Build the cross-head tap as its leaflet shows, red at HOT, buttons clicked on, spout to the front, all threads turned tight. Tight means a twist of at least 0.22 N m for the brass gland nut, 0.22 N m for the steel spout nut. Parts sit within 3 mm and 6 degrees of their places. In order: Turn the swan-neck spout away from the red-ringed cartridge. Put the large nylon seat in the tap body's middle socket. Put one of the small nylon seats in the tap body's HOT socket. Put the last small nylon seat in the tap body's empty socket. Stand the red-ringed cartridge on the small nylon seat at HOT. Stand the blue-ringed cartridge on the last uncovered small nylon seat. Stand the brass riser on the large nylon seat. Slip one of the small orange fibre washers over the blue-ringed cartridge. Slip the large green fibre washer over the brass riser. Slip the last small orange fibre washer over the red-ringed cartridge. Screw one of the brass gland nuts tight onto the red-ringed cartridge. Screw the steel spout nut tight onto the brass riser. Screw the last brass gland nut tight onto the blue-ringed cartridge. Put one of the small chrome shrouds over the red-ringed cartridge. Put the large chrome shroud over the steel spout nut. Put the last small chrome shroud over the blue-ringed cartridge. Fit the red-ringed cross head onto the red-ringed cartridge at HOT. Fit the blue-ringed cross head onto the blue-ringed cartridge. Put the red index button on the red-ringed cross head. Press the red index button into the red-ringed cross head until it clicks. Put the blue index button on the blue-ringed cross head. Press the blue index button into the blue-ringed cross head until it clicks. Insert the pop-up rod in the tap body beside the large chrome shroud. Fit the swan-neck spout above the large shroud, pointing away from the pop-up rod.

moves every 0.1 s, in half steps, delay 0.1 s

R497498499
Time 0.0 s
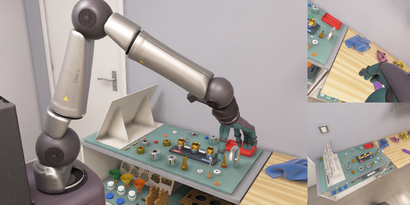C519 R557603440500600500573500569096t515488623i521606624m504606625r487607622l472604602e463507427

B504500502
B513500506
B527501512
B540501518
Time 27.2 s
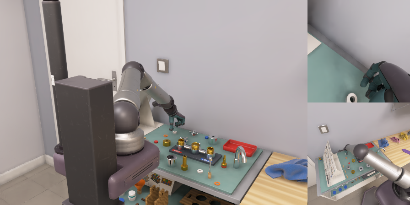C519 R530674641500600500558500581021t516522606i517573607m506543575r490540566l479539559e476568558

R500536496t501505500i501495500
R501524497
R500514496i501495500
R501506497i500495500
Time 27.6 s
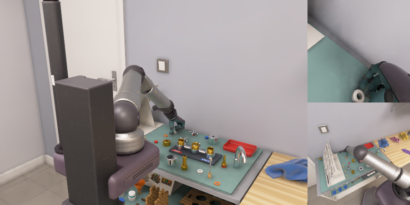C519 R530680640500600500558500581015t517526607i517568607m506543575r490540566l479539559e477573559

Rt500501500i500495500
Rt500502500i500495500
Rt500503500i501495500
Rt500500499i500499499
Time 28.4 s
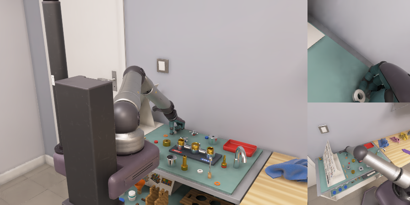C519 R530681640500600500558500581010t518529606i518564607m506543572r490540564l479539558e477574559

R501490497m500500497r500500497l501501498
R501478493t500502499m500500497r500500497l500500498
R501460488
R503450465m500500497r500501498l500501498
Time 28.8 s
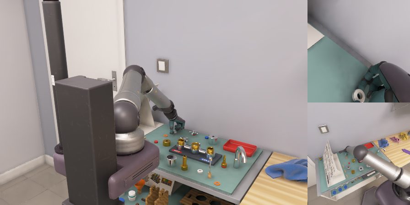C519 R530679640500600500558500581010t518529606i518564608m506543568r490540560l479540555e477573559

R507450432
R511456399
R510460379m500501498r500501498l500501499
R508462371
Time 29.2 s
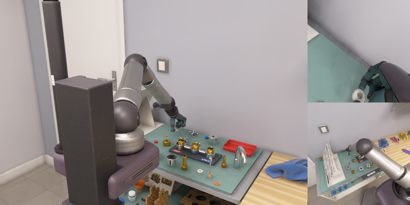C519 R531671629500600500558500581009t518529606i518564608m506543565r490541559l479541553e479560555

R508462371
R508462371
R508462371
R509464373
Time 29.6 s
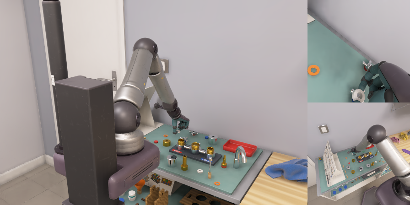C519 R533665608501600500558500581010t518529606i518564608m506544564r490542557l478542552e491542544

R508464376
R506478395
R505500424
R502516454
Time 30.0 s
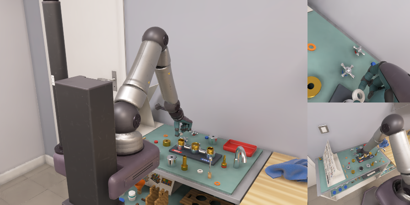C519 R534660589501600500558500581010t518529606i518564608m506544564r490542557l478542552e501531531

hold
hold
R502500495
hold
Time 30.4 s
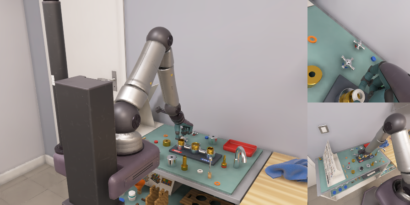C519 R534663586500600500558500581010t518529606i518564608m506544564r490542557l478542552e505530529

hold
R503502496
R503504496
R503510496
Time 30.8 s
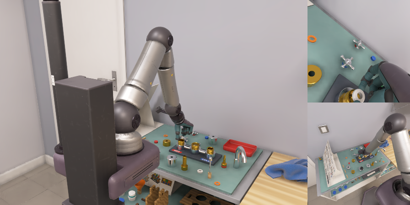C519 R534663585500600500558500581010t518529606i518564608m506544564r490542557l478542552e505530529

R501514497i500496498
R501514497t500501500i500499500
R501510497t500499500i500501500
Rt499496500i500503500
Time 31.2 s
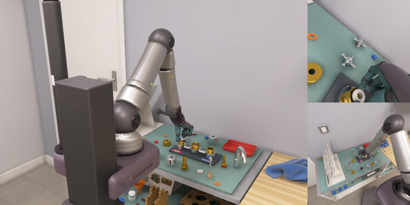C519 R535665585500600500558500581010t518529607i518565608m506544564r490542557l478542552e507532530

Rt500495500i500505500
Rt499494500i499506500m500499505r500499504l500499502
Rt499497500i499505500m500500506l501497503
Ri499502500m500500506l500499503
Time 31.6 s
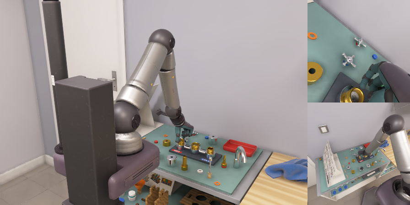C519 R535666585500600500558500581019t517523606i517570608m506544567r490541559l478541553e507533530

Rt500501500m500500505r500500502l500500502
R500486496i500499500m500500504r500500502l500500502
R501464493r500500502
R508452471499502498500t500498500i500501500m500500501r500500502l500500502
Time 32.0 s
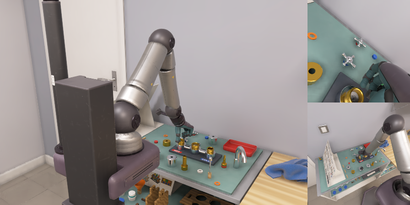C519 R535665585500600500558500581019t517523606i517571608m506544573r490541563l478540557e507532530

R519456435495504494500r500500502
R530476401493506490500r500500502l500500502
R537496380489506487500
R539510370489506487500e530488465
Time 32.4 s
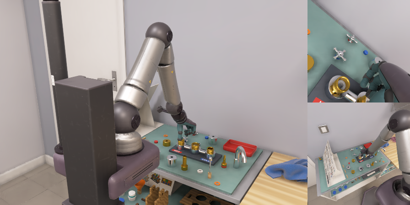C519 R538659575504600497560500580022t517521606i517572608m506544574r490541565l478539559e504526524

R540518367489506486500r500499501l501500501e536496469
R542520366489506486500e541500469
R540520367489506486500e541506474
R539526370489506487500e544514481
